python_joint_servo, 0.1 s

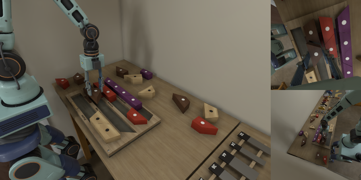R joints -2 13 -10 137 0 36 -99, 316 -50 88, -10 -2 -99, 99 0 -10, 49. Torso joints 382. Base. Camera 75 -695 537, 50 65 -57, 78 -62 -3
arm.servo_j([-0.029, 0.221, -0.180, 2.393, 0.008, 0.629, -1.731])
arm.gripper.move(0.049)
torso.move(0.382)
base.move(0.000, 0.000, 0.000)

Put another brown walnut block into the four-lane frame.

arm.servo_j([-0.027, 0.249, -0.169, 2.403, 0.025, 0.590, -1.734])
arm.gripper.move(0.040)
